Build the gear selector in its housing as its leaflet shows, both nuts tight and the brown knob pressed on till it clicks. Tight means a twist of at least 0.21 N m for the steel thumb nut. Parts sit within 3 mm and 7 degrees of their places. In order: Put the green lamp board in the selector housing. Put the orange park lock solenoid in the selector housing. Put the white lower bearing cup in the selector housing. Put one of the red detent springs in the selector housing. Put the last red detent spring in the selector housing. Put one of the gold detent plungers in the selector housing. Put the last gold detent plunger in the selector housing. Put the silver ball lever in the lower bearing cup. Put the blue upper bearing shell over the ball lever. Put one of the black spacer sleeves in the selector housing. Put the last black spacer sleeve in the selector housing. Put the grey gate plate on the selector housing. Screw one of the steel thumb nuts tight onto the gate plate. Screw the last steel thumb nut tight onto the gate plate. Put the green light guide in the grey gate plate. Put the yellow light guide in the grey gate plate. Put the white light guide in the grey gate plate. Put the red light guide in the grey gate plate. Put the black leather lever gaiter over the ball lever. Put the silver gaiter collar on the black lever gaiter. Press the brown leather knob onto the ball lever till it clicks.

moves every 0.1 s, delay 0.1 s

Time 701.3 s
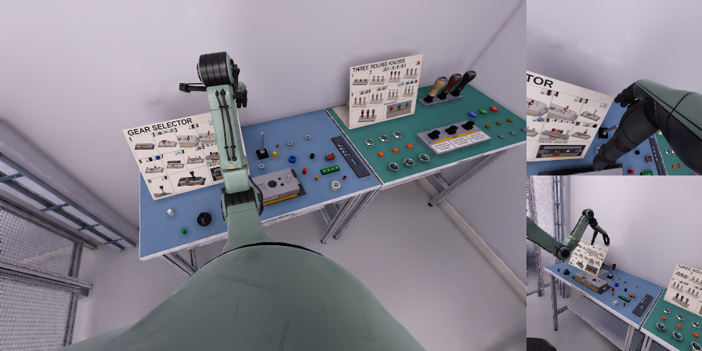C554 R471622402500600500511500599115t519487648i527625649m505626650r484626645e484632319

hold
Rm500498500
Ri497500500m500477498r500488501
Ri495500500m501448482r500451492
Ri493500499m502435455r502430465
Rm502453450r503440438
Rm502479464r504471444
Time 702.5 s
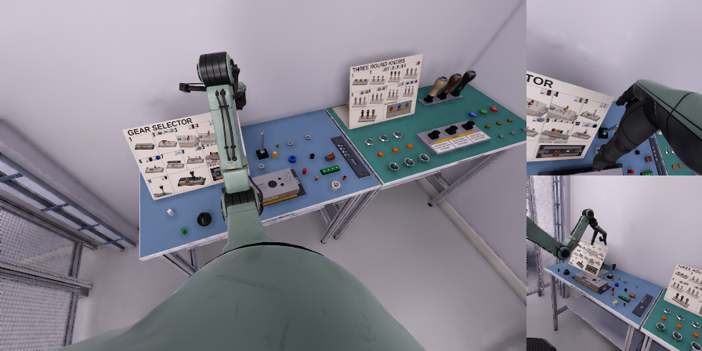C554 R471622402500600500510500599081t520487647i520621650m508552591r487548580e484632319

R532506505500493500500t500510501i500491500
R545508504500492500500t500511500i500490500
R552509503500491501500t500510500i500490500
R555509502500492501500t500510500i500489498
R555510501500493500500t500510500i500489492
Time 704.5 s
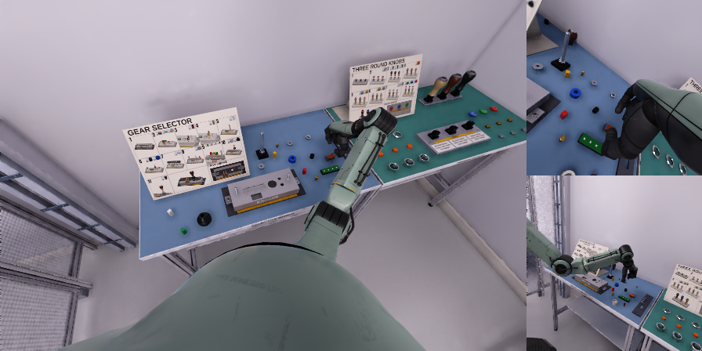C554 R572667403499600500469500595022t522527629i523583630m508553589r487548579e540634308

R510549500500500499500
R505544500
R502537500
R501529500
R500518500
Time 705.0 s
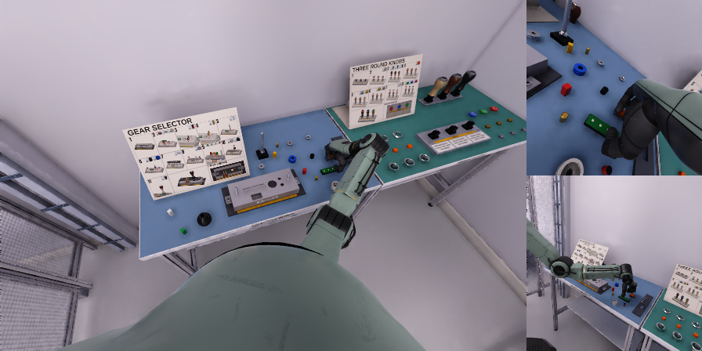C554 R576689403500600499469501595021t522528628i523584630m508553590r487548580e542635305

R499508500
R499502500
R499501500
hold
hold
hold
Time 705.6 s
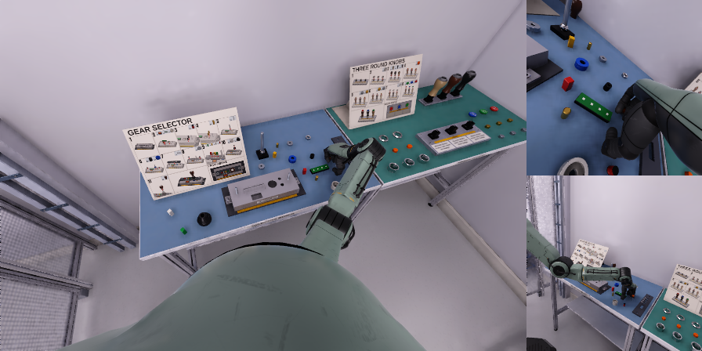C554 R577694403500600500469500595021t522528628i523584630m508553590r487548580e542635305

R490496499500499500500
R481492499
R475491499500498500500
R473493500
R481502500
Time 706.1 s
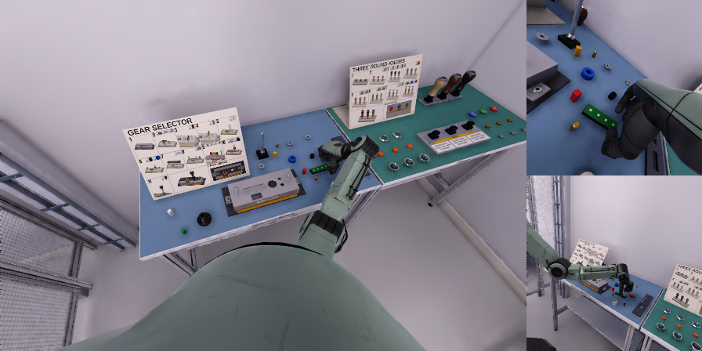C554 R568691402500600500467500594021t522528628i523584630m508553590r487548580e538639303

R492510500500499501500
R499509500
R501503500
R500501500
hold
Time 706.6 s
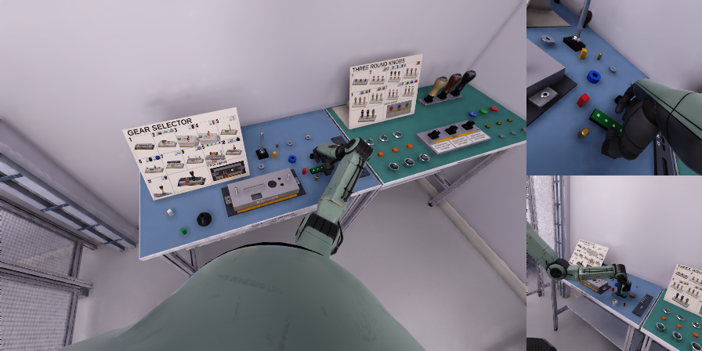C554 R564694402500600500466500594021t522528628i523584630m508553590r487548580e535641302

hold
hold
hold
R500501500
R499502501500501499500
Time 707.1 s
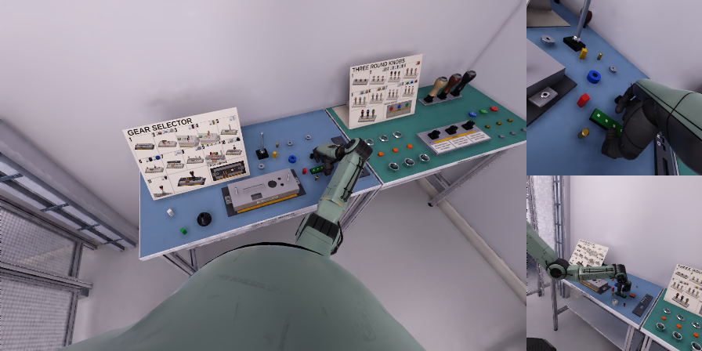C554 R564694402500600500466500594021t522528628i523584630m508553590r487548580e535641302

R499503501
R499504500
R500505500
R500505500
R500505500
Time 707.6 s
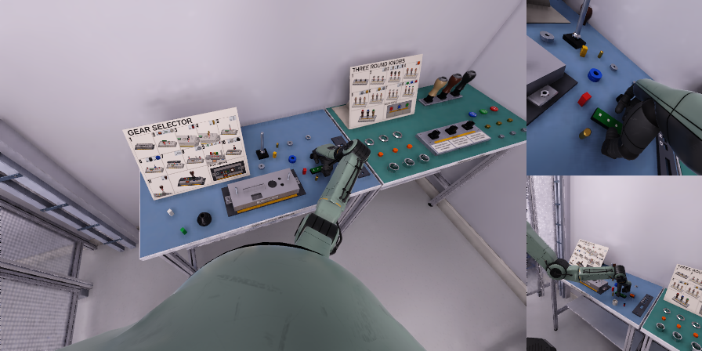C554 R564697403500600500467500594021t522528628i523584630m508553590r487548580e534641302

R500506500
R500505500
R500505500
R500505500
R500505500
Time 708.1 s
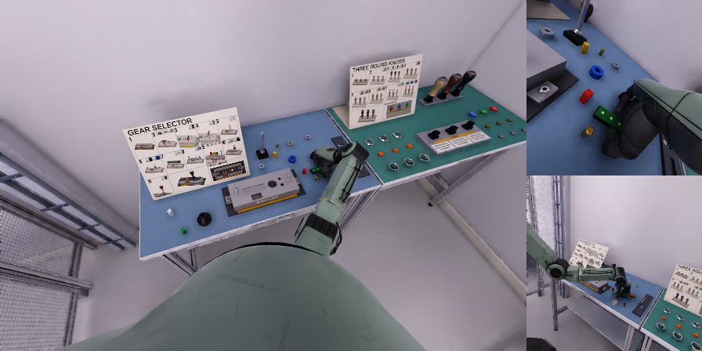C554 R564699403500600500467500594021t522528628i523584630m508553590r487548580e534641302

R500504500
R500500500
hold
hold
hold
hold
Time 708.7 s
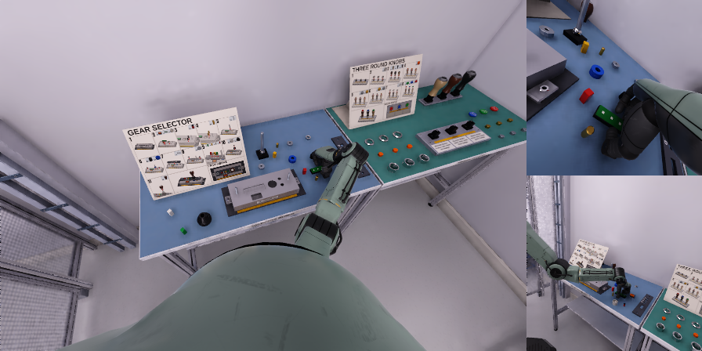C554 R564700403500600500467500594021t522528628i523584630m508553590r487548580e535641302

Ri499501501
Ri500500501
R500501499t500504500i500496500
R500502499i500495500
Rt500504500
Rt500503500i500495500
Ri500496500
Rt500502500i500496500
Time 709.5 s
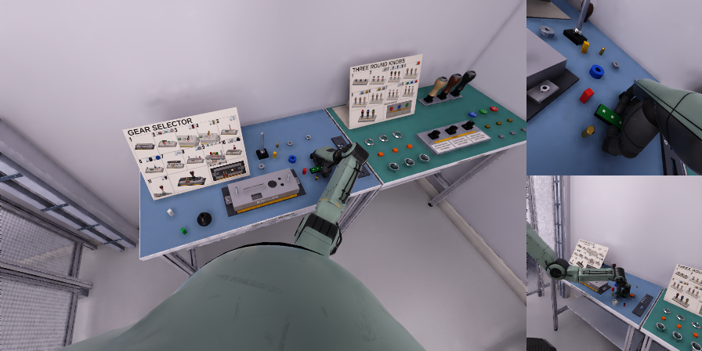C554 R564700403500600500467500594014t522533628i523579630m508553590r487548580e535641302

Rt500502500i500496500
Rt500499500i500500501
R500494499t500501499i500498499m500500498r500500498
R500486499t501504498i501496498m500499496r500500496
R498472500t501506498i501494497
R494460498i501495498m500500496r500500496
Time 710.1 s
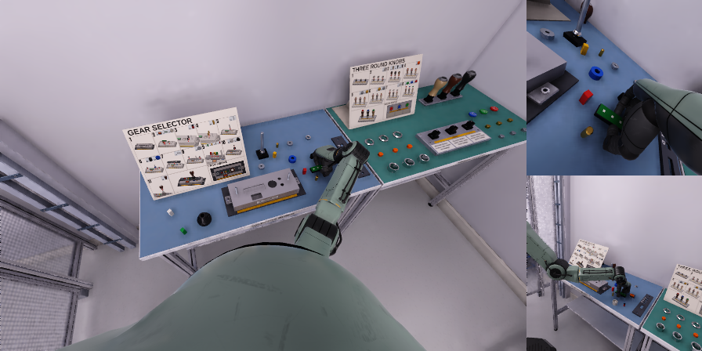C554 R564697402500600500467500594011t522534628i524576630m508552588r487548578e534641302

R483456493t500506498i501494498m500500496r500500497
R471460488m500500496r500500497
R460469483499501501500m500500496r500500497
R452478480499501501500m500500496r500501497
R448487479
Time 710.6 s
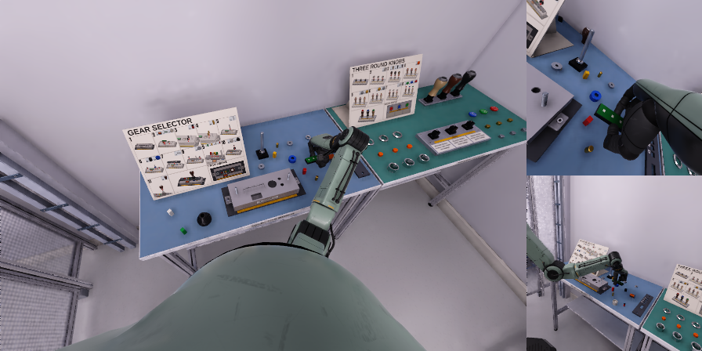C554 R552676398501600501467499595009t522536628i524576630m508552582r487548573e528646298

R446492478i501493498m500500496r500501497
R446496478
R446498478
R446501477499501501500t501505498m500502499r500501498
R445503477
